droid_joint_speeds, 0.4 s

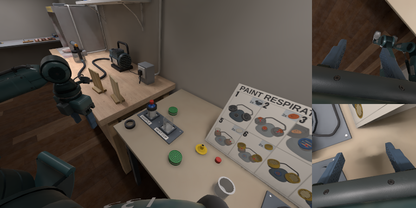R joints 96 99 -104 106 -82 76 127, 334 -479 933, 9 21 -97, 85 -53 -4, 80. L joints 109 98 -99 130 93 -99 34, 292 400 1017, 1 0 -100, 4 -100 0, 66. Torso joints 412. Base. Head 23 38. Camera 108 34 1352, 72 31 -62, 39 -92 0

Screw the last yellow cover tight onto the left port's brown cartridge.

[-0.15, -0.71, -0.01, -1.05, 0.08, 0.00, -1.17, 0.27, 0.00, 0.00, 0.00, 0.00, 0.00, 0.00, 0.00, 0.40, 0.000, 0.000, 0.000, 0.000, 0.00, 0.00]
